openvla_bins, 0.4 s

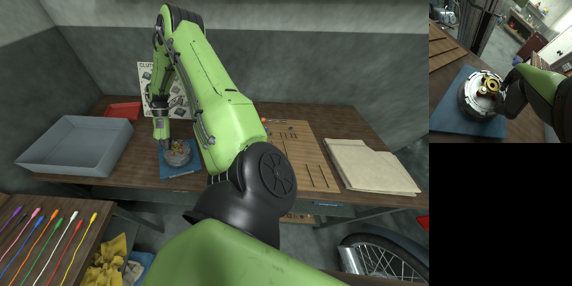R -201 8 649, 0 62 78, 4 78 -62, 5, tips 17 33 106, 18 62 108, 6 43 74, -10 40 66. Base. Head -66 52. Camera 611, 0 -61 -79

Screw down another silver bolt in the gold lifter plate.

128 128 128 128 128 128 0 128 132 128 128 124 128 128 128 128 128 128 128 128 128 128 128 128
